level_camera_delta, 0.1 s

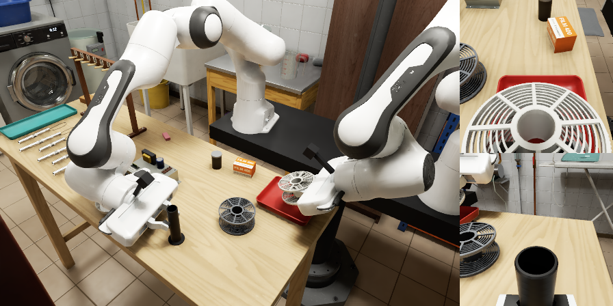R -138 549 500, 90 17 -41, -41 0 -91, 24. L 189 532 592, -67 57 48, 58 0 81, 32. Camera 614, 0 58 81, 100 0 0

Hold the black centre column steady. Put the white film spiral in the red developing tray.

R500500500500500500492 L490506516500500500493
